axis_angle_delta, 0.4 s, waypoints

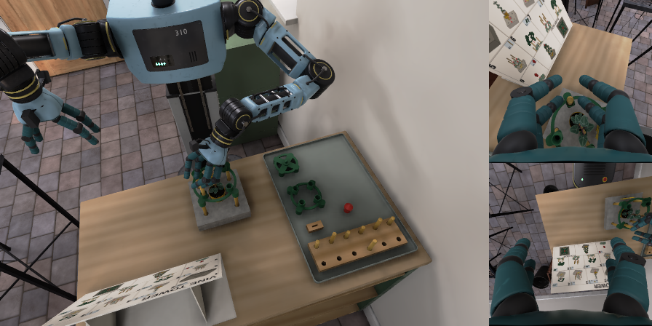R 443 -250 446, 0 0 -100, 0 100 0, 112, tips 19 -66 131, 19 66 131, -19 66 131, -19 -66 131. L 471 10 234, 32 -62 -72, -89 -46 0, 23, tips 19 20 131, 19 -20 131, -19 -19 131, -19 19 131. Base. Camera 960 114 951, -59 4 -81, 16 99 -6

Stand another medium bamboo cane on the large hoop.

right position: 0.0 0.0 0.0; rotation: -0.20 -0.98 0.01 0.1; thumb: 0.0 0.0 0.0; index: 0.0 0.0 0.0; middle: 0.0 0.0 0.0; ring: 0.0 0.0 0.0
left position: 2.1 4.4 2.6; rotation: 0.00 -0.03 1.00 4.9; gripper: 2.1; thumb: 0.0 0.0 0.0; index: 0.0 0.1 0.0; middle: 0.0 0.0 0.0; ring: 0.0 0.1 0.0
base: 0.1 0.1 0.0
